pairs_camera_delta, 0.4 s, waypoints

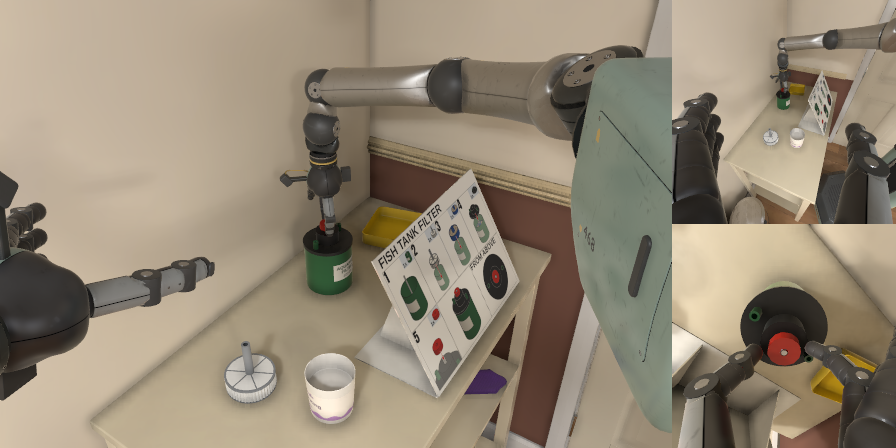R -20 -6 1339, 4 84 54, -17 -53 83, 44, tips 0 -32 145, 23 103 129, 0 30 147, -23 100 131. L -185 26 484, 21 -27 94, 97 16 -17, 126, tips 0 76 145, 23 -74 147, 0 -74 147, -23 -74 147. Base. Camera 1713, -3 -84 -54

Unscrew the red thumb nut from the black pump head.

R: position x=+0 y=+0 z=+0 grip=-10 thumb thumb_x=+0 thumb_y=+5 thumb_z=+0 middle middle_x=+0 middle_y=-5 middle_z=+0 ring ring_x=+0 ring_y=+2 ring_z=-2 | L: position x=+0 y=+0 z=+0 rotation rx=+0.1 ry=+0.0 rz=+0.0 | base forward=+0 left=+0 turn_left=+0.0
